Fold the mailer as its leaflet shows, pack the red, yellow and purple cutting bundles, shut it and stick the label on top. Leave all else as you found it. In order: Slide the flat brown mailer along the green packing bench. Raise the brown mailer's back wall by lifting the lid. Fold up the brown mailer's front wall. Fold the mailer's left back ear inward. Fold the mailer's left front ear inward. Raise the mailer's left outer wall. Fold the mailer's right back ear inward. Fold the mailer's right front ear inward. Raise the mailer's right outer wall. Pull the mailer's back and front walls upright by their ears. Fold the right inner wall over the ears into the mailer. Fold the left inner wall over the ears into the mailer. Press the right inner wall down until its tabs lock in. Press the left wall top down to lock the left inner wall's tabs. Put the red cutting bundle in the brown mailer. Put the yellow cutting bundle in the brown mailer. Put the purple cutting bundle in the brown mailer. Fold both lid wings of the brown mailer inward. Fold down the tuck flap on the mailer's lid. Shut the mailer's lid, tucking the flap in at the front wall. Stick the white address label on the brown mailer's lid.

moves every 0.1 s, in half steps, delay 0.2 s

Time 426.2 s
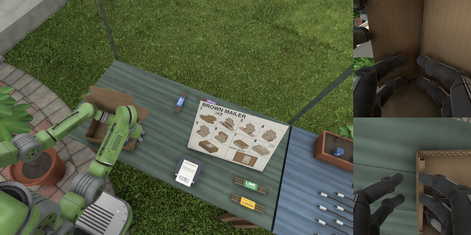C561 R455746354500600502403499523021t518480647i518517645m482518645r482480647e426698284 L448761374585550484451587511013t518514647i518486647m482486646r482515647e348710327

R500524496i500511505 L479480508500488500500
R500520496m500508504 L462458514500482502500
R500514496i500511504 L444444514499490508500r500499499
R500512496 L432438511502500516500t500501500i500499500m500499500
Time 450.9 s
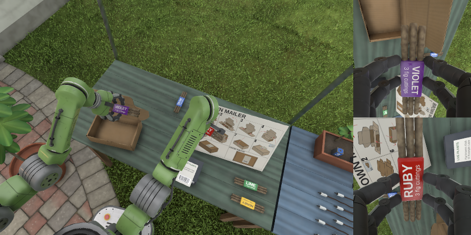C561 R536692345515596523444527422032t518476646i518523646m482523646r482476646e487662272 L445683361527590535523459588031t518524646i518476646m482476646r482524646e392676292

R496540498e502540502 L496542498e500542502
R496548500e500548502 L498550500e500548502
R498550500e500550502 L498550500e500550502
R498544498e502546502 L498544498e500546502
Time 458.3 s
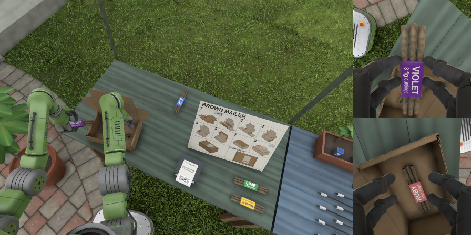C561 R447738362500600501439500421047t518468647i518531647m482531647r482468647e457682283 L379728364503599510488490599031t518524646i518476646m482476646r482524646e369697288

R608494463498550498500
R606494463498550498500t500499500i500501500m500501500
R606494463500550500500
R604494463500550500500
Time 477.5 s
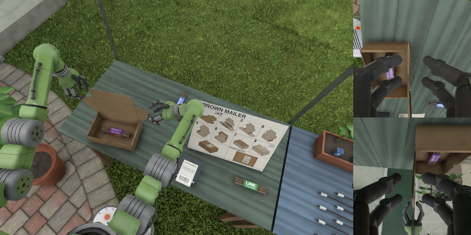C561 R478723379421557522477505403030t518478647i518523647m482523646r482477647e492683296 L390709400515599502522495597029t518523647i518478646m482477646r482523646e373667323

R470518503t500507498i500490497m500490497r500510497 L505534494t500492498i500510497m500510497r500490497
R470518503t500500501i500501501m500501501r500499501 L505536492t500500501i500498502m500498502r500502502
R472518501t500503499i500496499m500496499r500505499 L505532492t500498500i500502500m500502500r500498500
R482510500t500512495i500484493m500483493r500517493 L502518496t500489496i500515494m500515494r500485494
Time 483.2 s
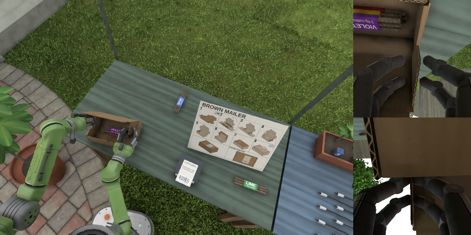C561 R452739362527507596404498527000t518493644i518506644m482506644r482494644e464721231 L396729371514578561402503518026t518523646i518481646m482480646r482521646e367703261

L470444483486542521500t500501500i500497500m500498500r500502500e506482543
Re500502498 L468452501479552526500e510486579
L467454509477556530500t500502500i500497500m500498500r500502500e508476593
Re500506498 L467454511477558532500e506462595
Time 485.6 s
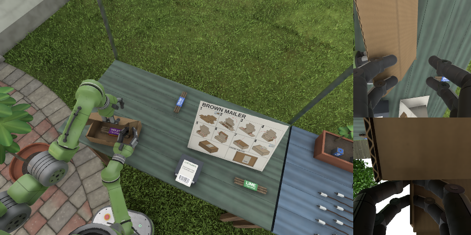C561 R452739362526507596404498527000t518493644i518506644m482506643r482494644e464722231 L438706364510596527522472593044t518531647i518471646m482471646r482531646e391686291

L504580519487500511500i500491502m500492501r500502500
L506550521491500507500i500488502
Li500491502m500499500
L496502500500500500500i500496501m500501500
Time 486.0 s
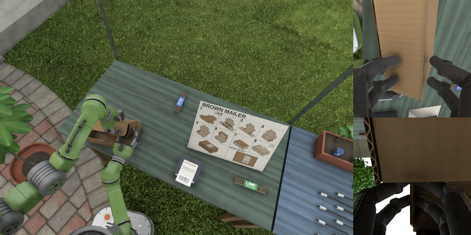C561 R451739362527507596404498527000t518493644i518506644m482506643r482494644e464722231 L437723363505598521523479595049t518533647i518468646m482466646r482533646e392691293

Li500499501m500502500
Li500503500m500502500
Rt500519489i500474484m500472482r500528482 Lt500498499i500502499r500498500
Rt500507497i500490496m500489495r500510495 Lt500494499i500507498m500507499r500493499
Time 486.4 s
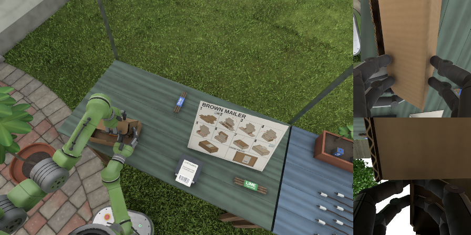C561 R451739362527507596404498527000t518493644i518506644m482506643r482494644e464722231 L437723363505598520523479595055t518533647i518462647m482465646r482534647e392691293

Rt500499500i500501500m500500501r500500501 Lt500493498i500509498m500509499r500490498
Rt500499500m500501500r500499500
Rt500499499i500502499m500501499r500499499 L498502500t500494499i500506499
Rt500499499i500502500m500502499r500499499 Lt500496499i500504499m500506499r500493499
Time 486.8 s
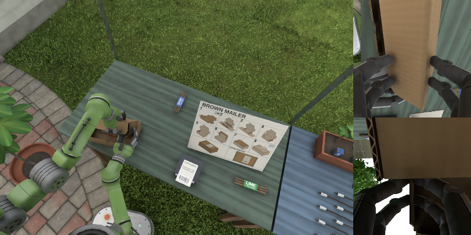C561 R451739362527507596404498527000t518491645i518507644m482508644r482492645e464722231 L437723363505598520523479595050t518532646i518466646m482467646r482532646e392691293

Rt500495500i500507501m500506501r500494500 Lt500497500i500502500m500504500r500496500
Rt500491501i500510502m500511502r500490501 Lt500498500i500501500m500503500r500497500
Rt500490502i500509502m500513503r500489502 Lt500499500i500499501m500502500r500498500
Rt500495502i500506502m500512503r500494502 Lr500499500
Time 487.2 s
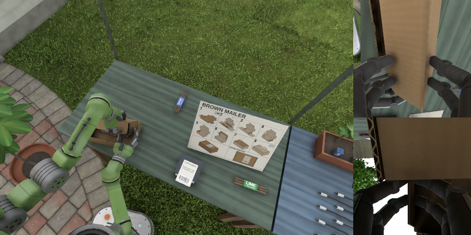C561 R452739362527507596404498527009t518487645i518511644m482511644r482488645e464722231 L437724363505598520523479595049t518531646i518466646m482467646r482532646e392691293

R497500492t500499501i500504501m500510502 Lt500499500i500499501m500501500
R484504456502502500500 Li500499500r500499500
R474506419502504500500i500501500m500502500 Lm500501500
R478504403500504500500m500497500 Lt500499500
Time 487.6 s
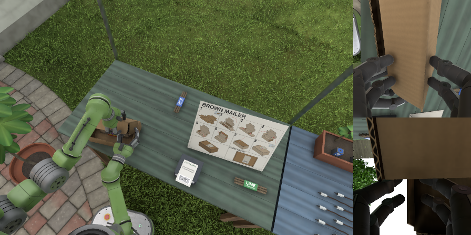C561 R451739361527507596404498527023t518480647i518519646m482524647r482480647e465722229 L437723363505598520523479595051t518532647i518465647m482466646r482532647e392691293

R493500409500506500500m500495500 Lt500500499
R535496435500516500500 Lt500500499m500501500
R574496465498522502500t500501500m500497499 Lm500500501r500499500
R587498499487516507500 Lt500497500i500503500m500504500r500496499
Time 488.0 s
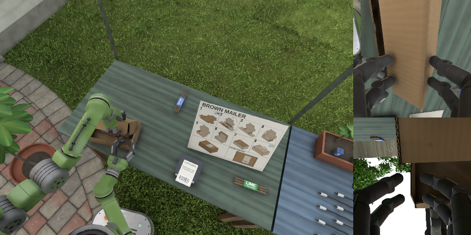C561 R448739342530507595405497531024t518480647i518519646m482522647r482480647e473720220 L437724363505598520523479595052t518532646i518464647m482466646r482533647e392691293

R576502524474506513500 Lt500494500i500508499m500509499r500492499
R558504546468496519500m500499500
R542504559463486522500 Lr500493499
R535502566461482526500i500499500r500501500 Lt500499500i500501500m500502500r500497500
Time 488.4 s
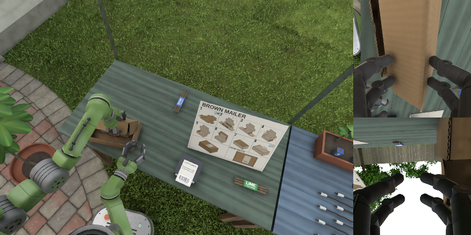C561 R465740343537521590408496539023t518481646i518519646m482520646r482480647e469718216 L437724363505598520523479595047t518530646i518467646m482467646r482531646e392691293

R535500570459480526500 Li500498500m500500499r500499500
R533502570459480528500 Lt500501500i500497500m500499500
R527508573456478534500 Li500497500m500499500r500500499
R520516580454474539500t500501500m500499500 Lm500499501r500501500
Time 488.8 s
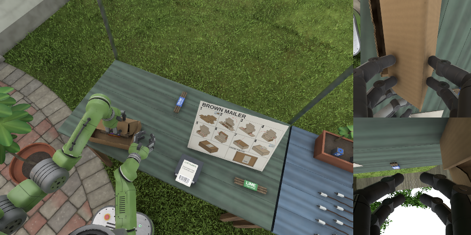C561 R473742358520551584405489530022t518481646i518519646m482519646r482481647e462713231 L437724363505598521523479595046t518530646i518467646m482468646r482530647e392691293

R510520577455474542500 Lt500501500
R502522573457478544500 Li500499500
R499522564462482540500
R498520554466484535500 Lt500502500i500502500r500501500
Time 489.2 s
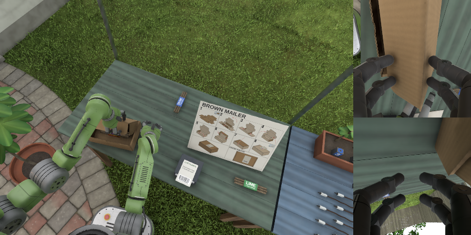C561 R477747374489576564407470520021t518482646i518519646m482518646r482481647e469705263 L437724363505598520523479595050t518531646i518465646m482467646r482532647e392691293

R495520548471486531500
R479520546475488530500e537420612 Le502502502
R457520544479490524500e522428601 Lr500501500
R430520533486494515500 Li500501501
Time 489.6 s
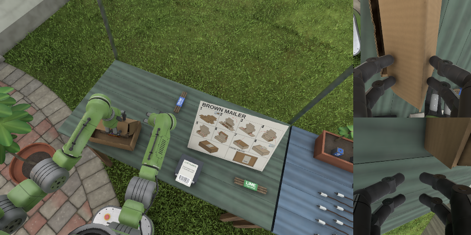C561 R475752385462583542415452519021t518482646i518519646m482518646r482481647e478691288 L437724363505598520523479595051t518533646i518466646m482467646r482532647e392691292

R411520521493498505500
R411512509
R426508494 Li500502500m500501500
R455504491
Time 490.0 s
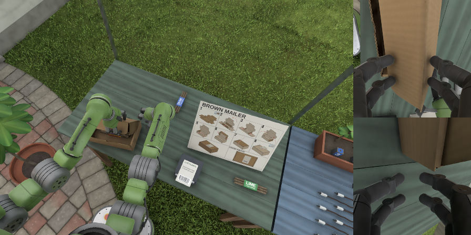C561 R460757392453582532419445520021t518482646i518519646m482518646r482481647e474687297 L437724363505598520523479595051t518533646i518466647m482466647r482533647e392692293

R482500496 Lm500501500
Li500502500
Li500503500
R498500496
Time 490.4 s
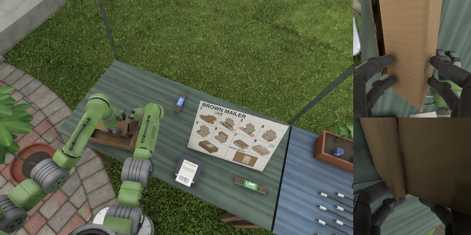C561 R452757391453582533419446520022t518481647i518519646m482518646r482481647e471689296 L437724363505598520523479595051t518533646i518466647m482467647r482533647e392692293

hold
Li500502500
Rt501501500 L497506494510500497500t500497500i500505499m500505499r500496499
R498500498500500500500 L493516487523500492500t500494499i500510498m500510498r500491498
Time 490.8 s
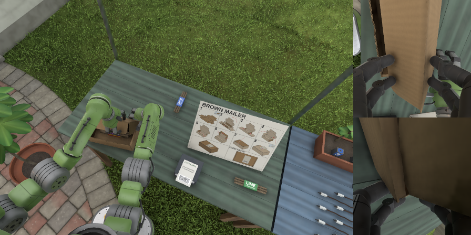C561 R452757391453582533419445520021t518481647i518519646m482518646r482481647e471689295 L437724363505598520523479595050t518533646i518466647m482467647r482533647e392692293

L490524481533500491500
L488528479537498492500i500507499m500506499
L488532477537498492500
R498498498 L491536475537500492500i500503500
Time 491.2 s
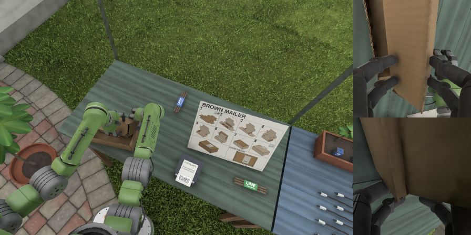C561 R452758391453582533419445520021t519482647i518519646m482518646r482481647e471689296 L436727361509593537522462590043t518530646i518471646m482472646r482530646e386703282

L491540475537500492500i500502500m500502500r500495500
L490542477535500492500t500499500i500501500m500501500r500497500
Rt499499500 L490544477533500491500i500501500m500501500r500499500
L490546477531500493500t500501500m500501500r500500499
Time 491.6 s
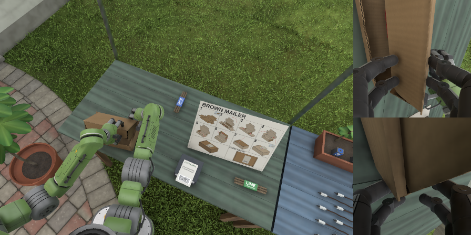C561 R452758391453582533419445520021t519482647i518519646m482518646r482481647e471689296 L435733357514579560518439577041t518529646i518472646m482472646r482529646e375714266

L492538481514500497500i500500499m500500499r500501500
L495520487490500503500t500501501i500499501m500499501r500502501
L497506494473500507500t500496500i500505500m500504500r500494500
L498502496465500508500t500493499i500509499m500509499r500490499
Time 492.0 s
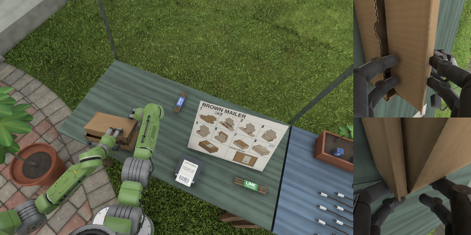C561 R452757391453582533419445520021t518481647i518519646m482518646r482481647e471689296 L434741353517569570516428568045t518532646i518471646m482471646r482532646e369717260

L498504496463500508500i500510498
L497504494463500508500
L497504492463500508500i500503499m500503499
L497506492463500510500t500494500i500503500m500504500r500492499
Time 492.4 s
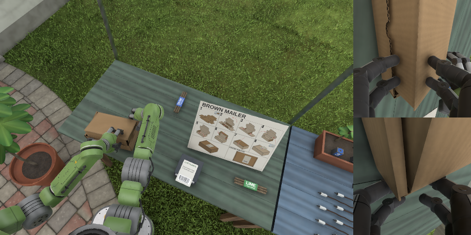C561 R452758391453582533419445520021t518481647i518519646m482518646r482481647e471689296 L433742352512585551520447583036t518529646i518476645m482476645r482528646e376713268

L499508494463500510500t500495499i500504499m500505499
L498508496465500508500t500498500i500502500m500503500r500494499
L498512498465500508500t500499500i500502500m500502500
L498518498463500508500t500505502i500492502m500491502r500503501
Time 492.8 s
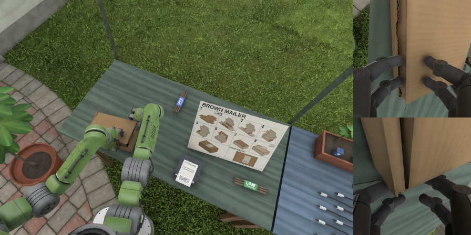C561 R452758391453582533419445520021t518481647i518519646m482518646r482481647e471689296 L433744350506596527522472594026t518523645i518480645m482480645r482525646e383707277

L498516498473500507500t500507501i500489502m500489502r500506501
L498506498488500503500r500507501
Lt500505500r500507501
L498500498500500500500t500502500r500506501
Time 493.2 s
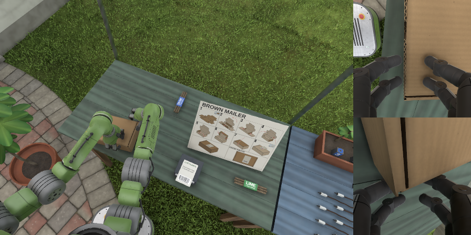C561 R452758391453582533419445520021t518481647i518519646m482518646r482481647e471689296 L433747349501600506523494597038t518528646i518473646m482473647r482526646e387701285

hold
R514476499 L494476499500502500500t500499500
R536444504500502500500 L486438503500502498500t501500500i500501500m500501500r500503501
R550418499 L470430519503502490500t500499500i500502500m500502499r500499500
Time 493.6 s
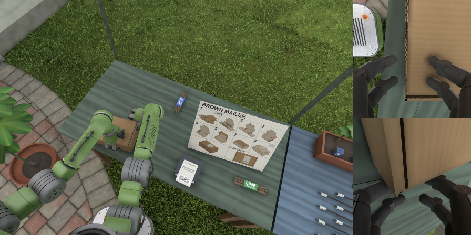C561 R452757391453582533419445520021t518481647i518519646m482518646r482481647e471688295 L432747349501600505523495597044t518531646i518470647m482470647r482532647e387701285

R551410489 L449454541506500483500t500491498i500513497m500514496r500486497
R541418472503496492500 L433478559506498479500t500498500i500503500m500503500r500497499
R527434457508492481500 L426484569506496477500t500496500i500502500m500502501r500495500
R509458435516486465500e475532427 L426488573507496475500t500497501i500501501m500500502r500497501e480502516
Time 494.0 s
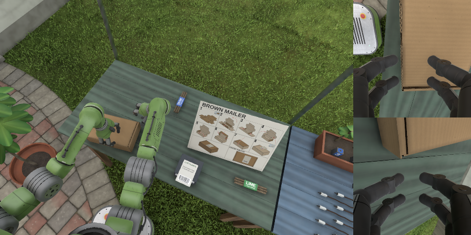C561 R463741390454582534419446520021t518481647i518519646m482518646r482481647e475683292 L425736355510599508523490597033t518526646i518477646m482477645r482526646e382698287

R493478415521480454500 L426488573507496475500r500496501
R484490402524476446500 L426488569507496475500t500496500i500504500m500505500r500496500
R480492399524474444500 L428486569509496475500t500498500i500502500m500502500r500497500
R481494397524474442500 L446490551508496481500t500491497i500513496m500514495r500486496
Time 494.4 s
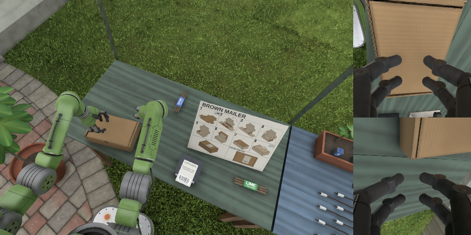C561 R465733376473587541405468505022t518481647i518519646m482518646r482481647e468692272 L410733371528595512518483597028t519522646i518478646m482478647r482523647e374698293

R482496400524476442500 L475496524t500498500i500502500m500501500r500497500
R484498400526476442500 Lt500494498i500508497m500510497r500491497
R486498400526474444500 Lt500503502i500495502m500495502r500504502
R488500406526474442500
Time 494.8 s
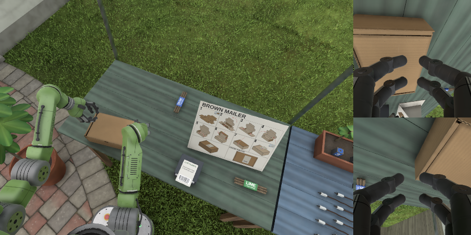C561 R462731356501584554402510486022t518481647i518519646m482518646r482481647e462700243 L401732380538591516514477596016t519517645i518485645m482485645r482516645e370698297

R492500421526476442500 Li500495502
R496502437526476442500
R501504452526474442500
R507506469526474442500
